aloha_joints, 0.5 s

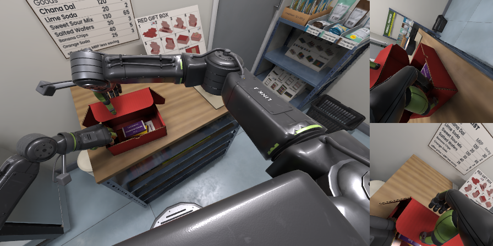R joints 85 3 -82 86 48 -87 75, 521 100 1050, 1 0 -100, 99 11 1, 56, tips 15 7 125, 21 78 125, 4 78 125, -13 79 121, -27 81 109. L joints 25 48 -34 112 70 -58 -55, 459 166 909, 41 -3 -91, -10 99 -7, 4, tips 15 -33 124, 21 -51 126, 4 -53 124, -13 -53 121, -27 -49 109. Torso joints 474. Base. Head -20 54. Camera 91 -23 1433, 55 -20 -81, -34 -94 0
[0.431, 0.831, -0.587, 1.953, 1.215, -1.005, -0.966, 0.04, 0.015, -0.033, 0.124, 0.021, -0.051, 0.126, 0.004, -0.053, 0.124, -0.013, -0.053, 0.121, -0.027, -0.049, 0.109, 1.492, 0.045, -1.435, 1.495, 0.843, -1.526, 1.308, 0.58, 0.015, 0.007, 0.125, 0.021, 0.078, 0.125, 0.004, 0.078, 0.125, -0.013, 0.079, 0.121, -0.027, 0.081, 0.109, 0.474, 0.000, 0.000, 0.000, -0.343, 0.942]

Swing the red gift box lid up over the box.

[0.428, 0.828, -0.589, 1.944, 1.214, -1.001, -0.971, 0.00, 0.019, -0.066, 0.109, 0.019, -0.032, 0.116, 0.005, -0.046, 0.121, -0.012, -0.048, 0.119, -0.028, -0.049, 0.109, 1.461, 0.046, -1.457, 1.490, 0.809, -1.501, 1.319, 0.39, 0.016, 0.016, 0.124, 0.021, 0.075, 0.125, 0.004, 0.075, 0.124, -0.013, 0.073, 0.121, -0.027, 0.075, 0.109, 0.474, 0.000, 0.000, 0.000, -0.342, 0.942]
